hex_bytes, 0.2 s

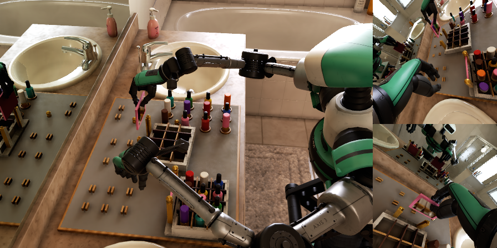R -154 769 1041, -25 97 5, -95 -25 16, 0, tips 15 39 123, 24 53 125, 6 54 125, -10 42 56, -22 41 51. L -125 767 696, 0 100 1, 39 1 -92, 14, tips 15 -32 124, 24 -61 125, 6 -61 126, -10 -40 66, -21 -40 59. Base. Camera 972, 0 64 77, 100 1 0

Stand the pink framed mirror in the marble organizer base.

8597A8867800800800FFF800800800800800800800800800800800800800800800800800800800800800DB3800800800800800800800800800800800800800800800800800800
